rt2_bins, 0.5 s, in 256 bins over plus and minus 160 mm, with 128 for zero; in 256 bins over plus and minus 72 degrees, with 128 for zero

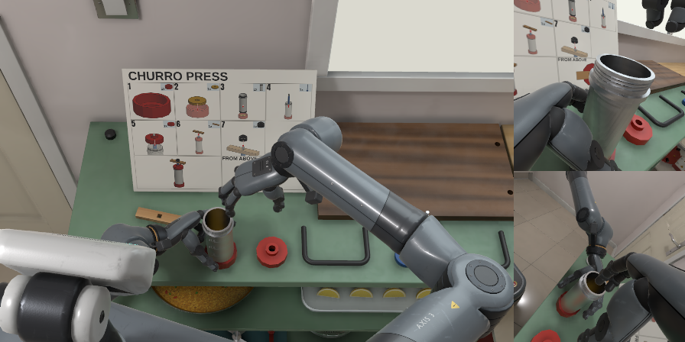R 494 -15 216, 0 -1 -100, -31 95 -1, 72, tips 16 3 124, 28 91 125, 6 91 125, -13 40 67. L 470 55 57, 4 -77 -64, -100 -5 0, 88, tips 17 5 124, 28 -99 125, 6 -99 125, -13 -41 67. Base. Camera -59 -193 1223, 52 17 -84, 31 -95 0

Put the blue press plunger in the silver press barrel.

0 160 26 144 129 128 111 64 128 128 128 128 128 128 128 128 128 128 128 128 128 125 141 125 128 128 22 128 128 128 128 128 128 128 128 128 128 128 128 128 128 128
